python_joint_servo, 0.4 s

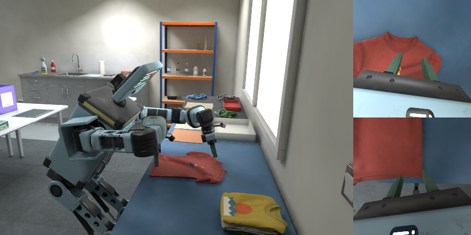R joints 133 26 -93 129 96 -85 88, 354 -62 74, 2 1 -100, 26 -96 -1, 51. L joints 118 10 -71 72 65 -96 -112, 646 39 105, 29 -1 -96, 17 -98 6, 50. Torso joints 315. Base. Camera 662 -1271 662, -16 95 -27, 99 17 2
right.servo_j([2.319, 0.451, -1.618, 2.252, 1.683, -1.489, 1.528])
right.gripper.move(0.051)
left.servo_j([2.060, 0.181, -1.247, 1.262, 1.143, -1.676, -1.962])
left.gripper.move(0.050)
torso.move(0.315)
base.move(0.000, 0.000, 0.000)

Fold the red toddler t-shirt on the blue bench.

right.servo_j([2.305, 0.387, -1.668, 2.223, 1.656, -1.456, 1.708])
left.servo_j([2.034, 0.003, -1.326, 0.998, 1.034, -1.559, -2.015])
torso.move(0.314)
